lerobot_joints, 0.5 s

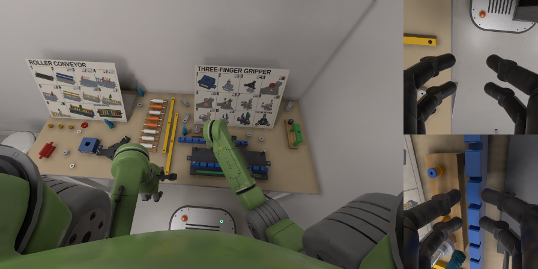R joints -30 -20 45 75 139 99 -1, 476 -21 52, 35 0 -94, -94 -1 -35, 20, tips 18 -17 146, 18 19 146, -18 17 146, -18 -18 146. L joints -7 -66 53 127 62 -150 73, 216 180 161, 0 0 -100, -100 -6 0, 33, tips 18 25 146, 18 -25 147, -18 -25 147, -18 25 147. Torso joints 758. Base. Camera 95 6 806, 47 4 -88, 8 -100 0
{"right_j1.pos": -30.0, "right_j2.pos": -19.7, "right_j3.pos": 44.9, "right_j4.pos": 74.9, "right_j5.pos": 139.4, "right_j6.pos": 98.9, "right_j7.pos": -0.9, "right_grip.pos": 16, "right_thumb_x.pos": 18.4, "right_thumb_y.pos": -16.9, "right_thumb_z.pos": 146.3, "right_index_x.pos": 18.4, "right_index_y.pos": 18.9, "right_index_z.pos": 146.1, "right_middle_x.pos": -18.4, "right_middle_y.pos": 17.2, "right_middle_z.pos": 146.0, "right_ring_x.pos": -18.4, "right_ring_y.pos": -18.0, "right_ring_z.pos": 146.3, "left_j1.pos": -7.3, "left_j2.pos": -66.2, "left_j3.pos": 52.9, "left_j4.pos": 126.8, "left_j5.pos": 61.9, "left_j6.pos": -150.0, "left_j7.pos": 72.6, "left_grip.pos": 27, "left_thumb_x.pos": 18.4, "left_thumb_y.pos": 24.6, "left_thumb_z.pos": 146.5, "left_index_x.pos": 18.4, "left_index_y.pos": -24.9, "left_index_z.pos": 146.6, "left_middle_x.pos": -18.4, "left_middle_y.pos": -24.9, "left_middle_z.pos": 146.6, "left_ring_x.pos": -18.4, "left_ring_y.pos": 24.9, "left_ring_z.pos": 146.7, "t1.pos": 757.7, "forward.pos": 0.0, "left.pos": 0.0, "turn_left.pos": 0.0}

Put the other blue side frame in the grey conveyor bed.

{"right_j1.pos": -29.8, "right_j2.pos": -18.7, "right_j3.pos": 42.1, "right_j4.pos": 73.8, "right_j5.pos": 141.6, "right_j6.pos": 94.5, "right_j7.pos": 1.4, "right_grip.pos": 16, "right_thumb_x.pos": 18.4, "right_thumb_y.pos": -18.4, "right_thumb_z.pos": 146.9, "right_index_x.pos": 18.4, "right_index_y.pos": 18.6, "right_index_z.pos": 146.2, "right_middle_x.pos": -18.4, "right_middle_y.pos": 17.5, "right_middle_z.pos": 146.4, "right_ring_x.pos": -18.4, "right_ring_y.pos": -17.8, "right_ring_z.pos": 146.3, "left_j1.pos": -7.3, "left_j2.pos": -66.2, "left_j3.pos": 52.9, "left_j4.pos": 126.8, "left_j5.pos": 61.9, "left_j6.pos": -150.0, "left_j7.pos": 72.6, "left_grip.pos": 26, "left_thumb_x.pos": 18.4, "left_thumb_y.pos": 24.4, "left_thumb_z.pos": 145.9, "left_index_x.pos": 18.4, "left_index_y.pos": -24.7, "left_index_z.pos": 146.1, "left_middle_x.pos": -18.4, "left_middle_y.pos": -24.7, "left_middle_z.pos": 146.1, "left_ring_x.pos": -18.4, "left_ring_y.pos": 24.7, "left_ring_z.pos": 146.1, "t1.pos": 757.7, "forward.pos": 0.1, "left.pos": 0.0, "turn_left.pos": 0.0}
